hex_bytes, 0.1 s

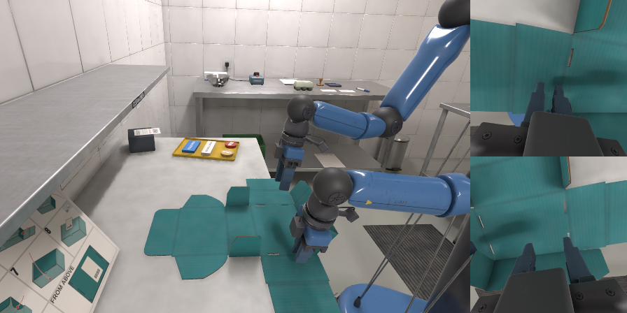R 155 423 719, -13 99 -7, -8 6 100, 45. L 173 499 508, -12 98 18, -5 -19 98, 16. Base. Camera 1387, 1 43 90, 100 -3 0

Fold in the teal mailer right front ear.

72388378D85A7F7814F228BB86A7FA88182180C679800800800
